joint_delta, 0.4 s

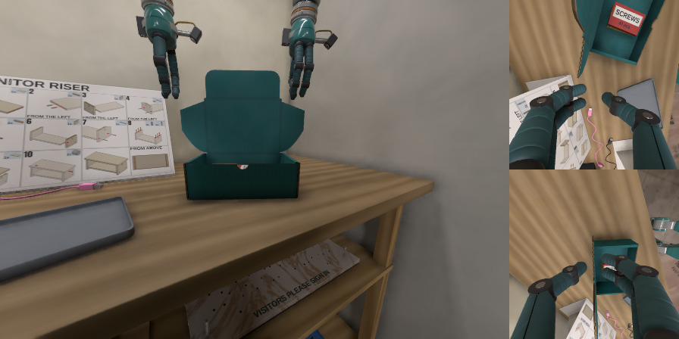R joints 131 40 -73 40 100 -107 -148, 647 -131 231, -2 7 -100, -100 0 2, 21, tips 0 -19 145, 12 19 147, -12 18 146. L joints 142 53 -101 62 -61 94 -131, 615 173 225, 1 -1 -100, -98 -22 -1, 22, tips 0 20 145, 12 -19 147, -12 -19 147. Torso joints 379. Base. Head -3 13. Camera 188 -4 135, 97 -5 -23, -5 -100 0

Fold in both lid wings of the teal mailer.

R500500500500500500501499t500500500i500500500m500500500 L461480555392535503342501t500500500i500500500m500500500
